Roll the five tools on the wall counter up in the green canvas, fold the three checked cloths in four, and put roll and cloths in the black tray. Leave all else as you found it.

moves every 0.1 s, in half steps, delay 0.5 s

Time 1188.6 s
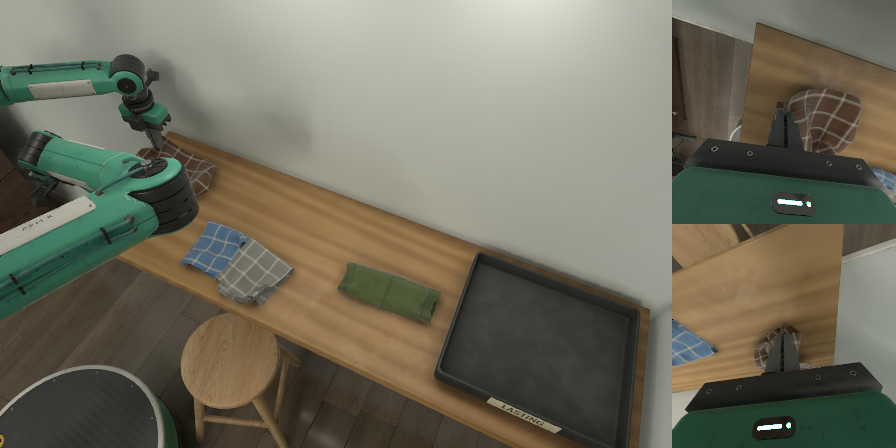C554 R367710432520593531416500554002e431636366 L381715478500600501594500466002e290656454

R498414494496488501500e507448489 L496414495504500499500
R496412495496490501500 L495412498506500498500
R494416494496492501500 L494416496506500498500
R494422496496494501500 L495422498
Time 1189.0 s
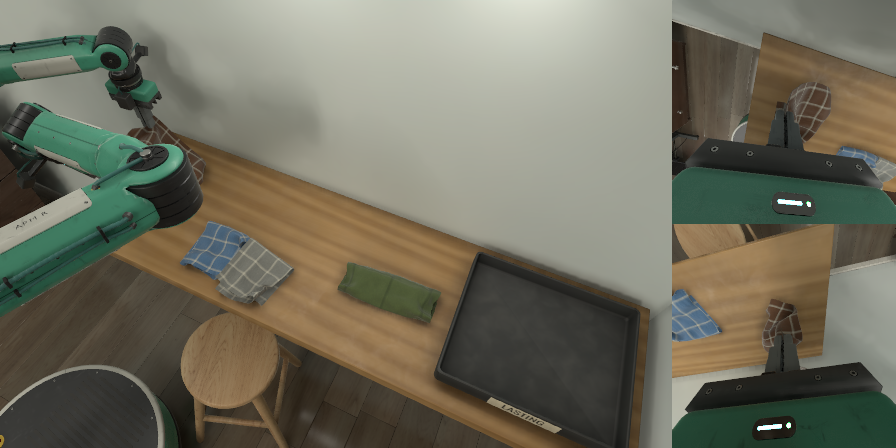C554 R368691430514595529410500544002e436623362 L381694477502600504594500466002e288646458

R495432498496494501500 L493432498504500499500
R496448499 L494448500
R496464499498498501500 L496464499502500499500
R497482499 L497482499
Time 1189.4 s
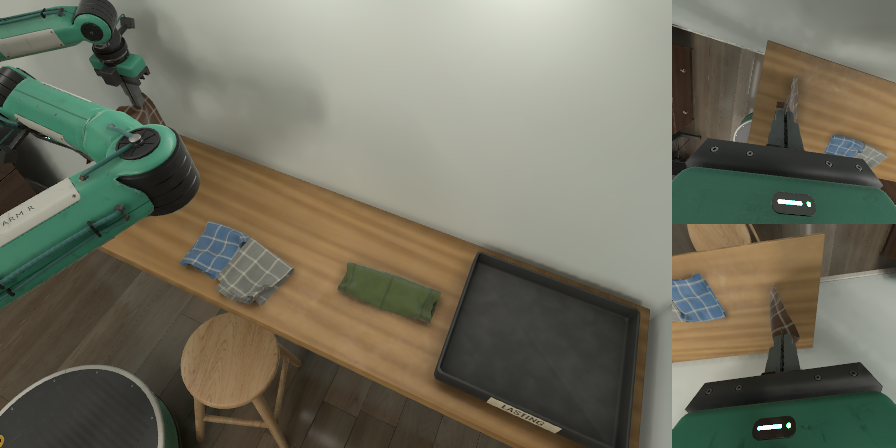C554 R367675429511595528407500538002e437615360 L381678477503600507594500466002e288639460

hold
hold
hold
L499498496
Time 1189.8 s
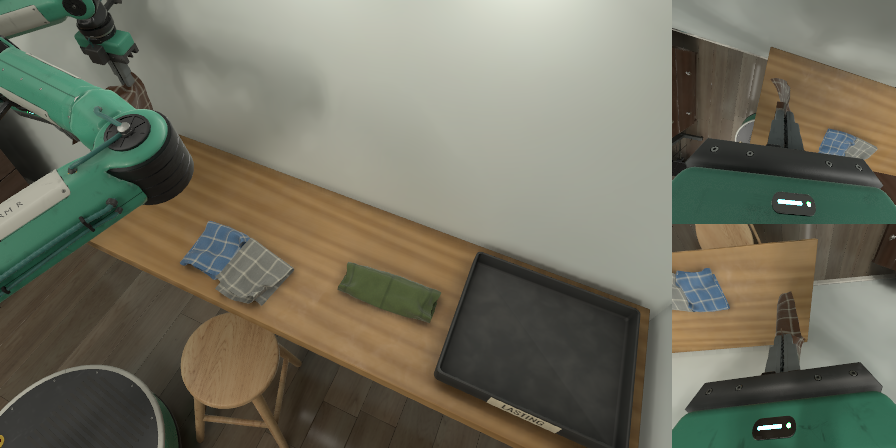C554 R366662429510596526406500534002e436607359 L379665477504599509594500466002e287632461

hold
L498498494
hold
hold
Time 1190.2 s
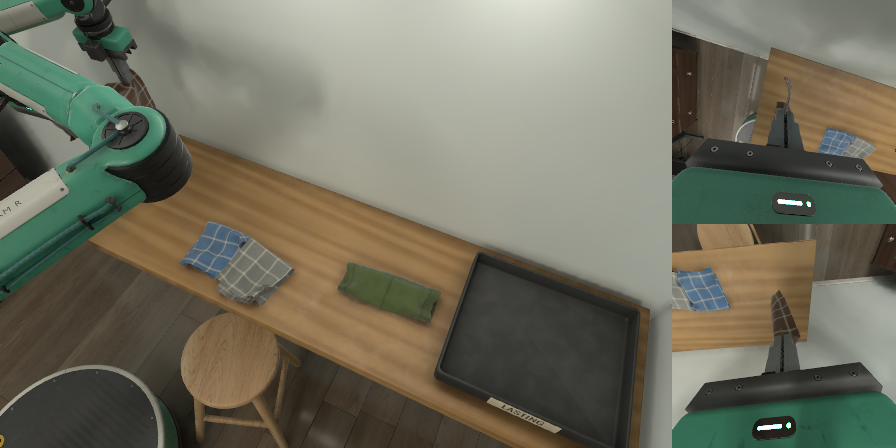C554 R366661429509596525406500534002e436607359 L379664477504599509594500466002e287632461

hold
hold
hold
hold
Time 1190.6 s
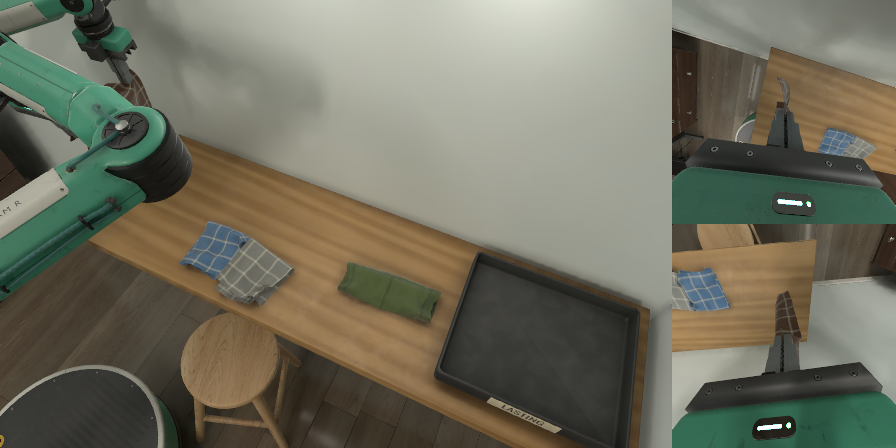C554 R366661429509596525406500534002e436607359 L379664476504599509594500466002e287632461

hold
hold
hold
hold
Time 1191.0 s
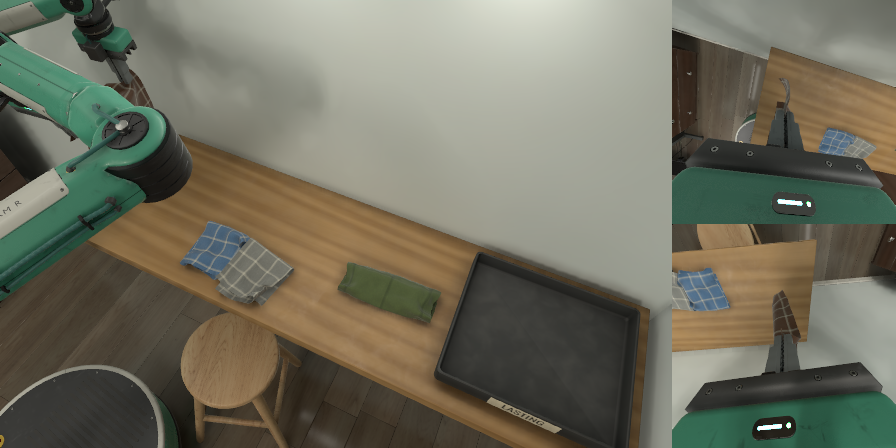C554 R366661429509596525406500534002e436607359 L379664476504599509594500466002e287632461

hold
hold
hold
hold
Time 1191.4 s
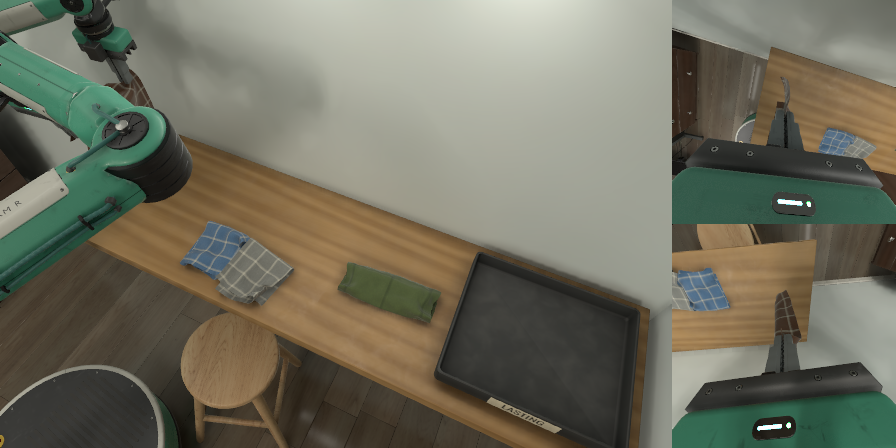C554 R366661429509596525406500534002e436607359 L379664476504599509594500466002e287632461

hold
hold
hold
hold
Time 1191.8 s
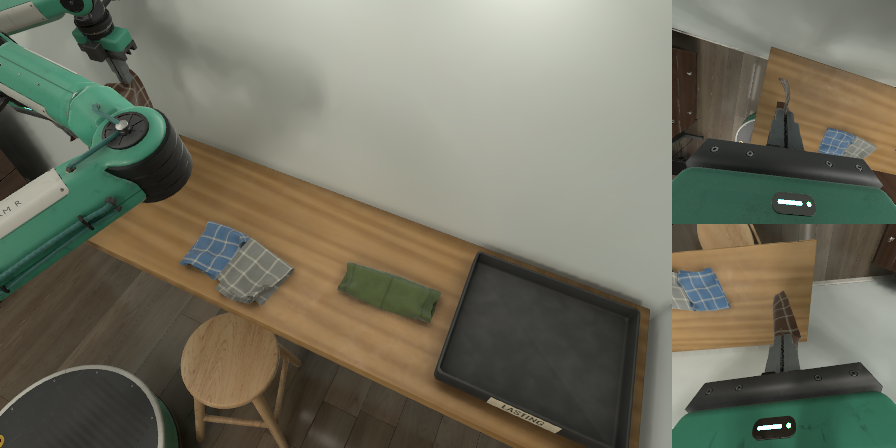C554 R366661429509596525406500534002e436607359 L379664476504599509594500466002e287632461

hold
hold
hold
hold
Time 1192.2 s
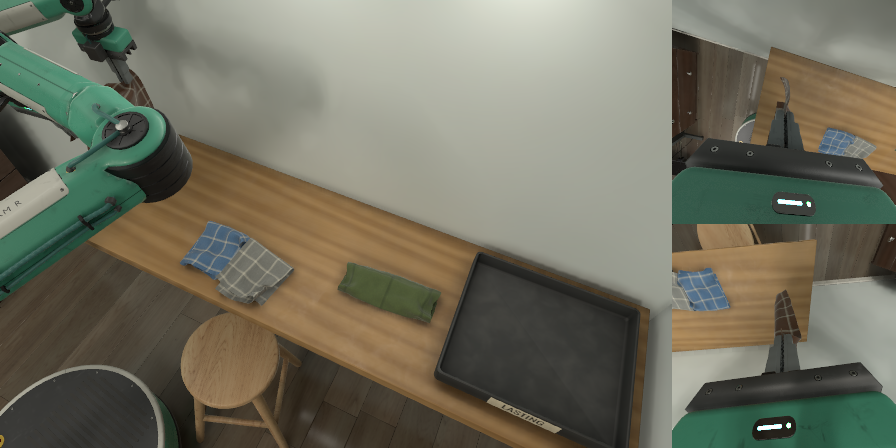C554 R366661429509596525406500534002e436607359 L379664476504599509594500466002e287632461

hold
hold
hold
hold
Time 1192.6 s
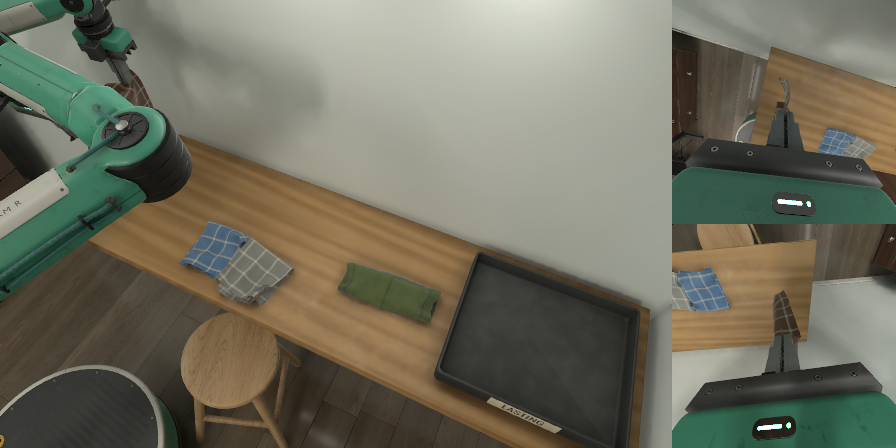C554 R366661429509596525406500534002e436607359 L379664476504599509594500466002e287632461

hold
hold
hold
hold
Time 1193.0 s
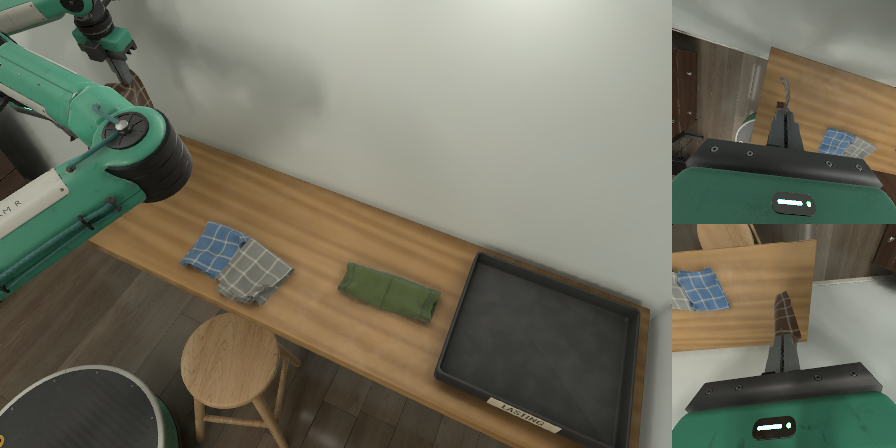C554 R366661429509596525406500534002e436607359 L379664476504599509594500466002e287632461

hold
hold
hold
hold
